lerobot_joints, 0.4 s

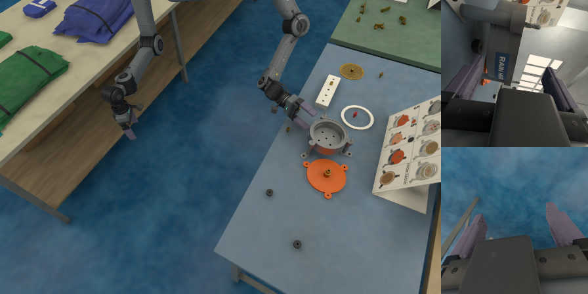R joints 9 -3 14 92 18 -97 53, 483 -325 30, 9 10 -99, -99 -9 -9, 94. L joints 14 38 -63 76 78 -36 133, 525 460 87, 76 64 -9, 7 6 100, 94. Torso joints 545. Base. Camera 1257 115 1041, -54 -3 -84, 2 100 -5
{"right_j1.pos": 9.2, "right_j2.pos": -2.8, "right_j3.pos": 14.2, "right_j4.pos": 91.6, "right_j5.pos": 17.6, "right_j6.pos": -96.8, "right_j7.pos": 53.3, "right_grip.pos": 100, "left_j1.pos": 14.4, "left_j2.pos": 38.5, "left_j3.pos": -63.3, "left_j4.pos": 76.3, "left_j5.pos": 77.7, "left_j6.pos": -36.4, "left_j7.pos": 133.5, "left_grip.pos": 100, "t1.pos": 545.4, "forward.pos": 0.0, "left.pos": 0.0, "turn_left.pos": 0.0}

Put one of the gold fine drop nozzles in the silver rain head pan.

{"right_j1.pos": 9.2, "right_j2.pos": -2.9, "right_j3.pos": 14.3, "right_j4.pos": 91.5, "right_j5.pos": 17.6, "right_j6.pos": -96.8, "right_j7.pos": 53.3, "right_grip.pos": 100, "left_j1.pos": 13.9, "left_j2.pos": 37.2, "left_j3.pos": -62.4, "left_j4.pos": 74.5, "left_j5.pos": 77.4, "left_j6.pos": -35.6, "left_j7.pos": 133.9, "left_grip.pos": 100, "t1.pos": 545.7, "forward.pos": 0.0, "left.pos": 0.0, "turn_left.pos": 0.0}
